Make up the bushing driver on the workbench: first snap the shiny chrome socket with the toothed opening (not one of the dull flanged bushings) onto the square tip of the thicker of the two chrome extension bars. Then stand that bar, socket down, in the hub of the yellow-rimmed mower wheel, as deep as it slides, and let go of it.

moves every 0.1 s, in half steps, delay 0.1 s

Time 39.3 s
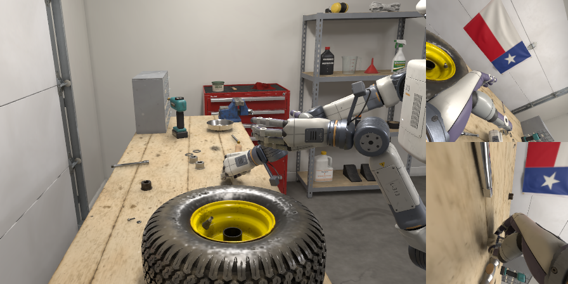C517 R512623551477564573405500470017t515523624i515566626m506545563r490543556l478542551e597582589 L537550464453496588588493547096t515512623i521394624m504394625r487393622l472396602e625622426

R503504488
R503502490
hold
hold
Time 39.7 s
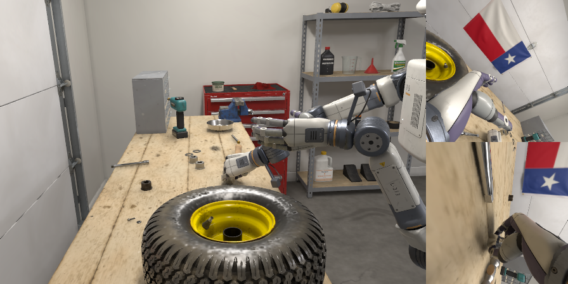C517 R513623549477564573405499470017t514523624i515566626m506545563r490543556l478542551e596582587 L537550464453495588588493547096t515512623i521394624m504394625r487393622l472396602e625621426

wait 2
Li499500500m500507500r500502500
Li497500500m500533494r500520501l501508504
Li495500500m501555473r501551487l503537506
Li495500500m502550457r502562457l507561486
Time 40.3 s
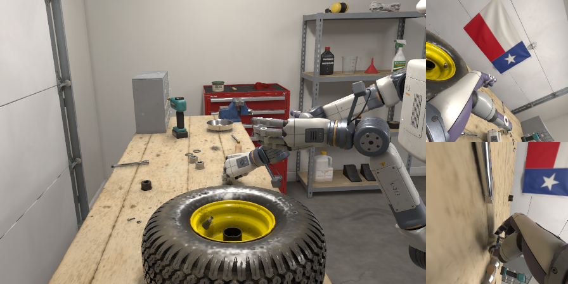C517 R513623549477564573405499470017t514523624i515566626m506545563r490543556l478542551e596582587 L537550464453495588588493547096t515512623i520394624m504406625r487399622l472397603e625621426

Lm502527461r502541448l506553460
Lr502514463l504526456
Lm500503492r501501487l500503474
Lm500500495l500500492
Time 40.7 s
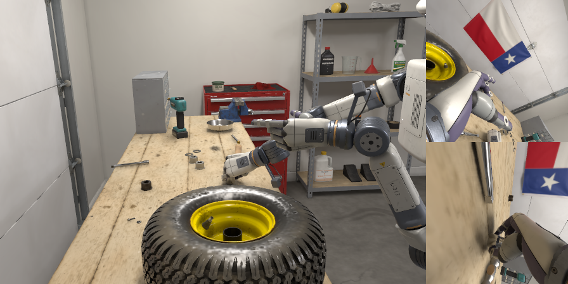C517 R513623549477564573405499470017t514523624i515566626m506545563r490543556l478542551e596582587 L537550464453495588588493547072t515512623i515395624m506456580r490460572l479462571e625621426

Lr500500496l501500495
Ll500500496
R500500500t503512498i502488497 Lm500500499r500500498l500499497
Lr500500499
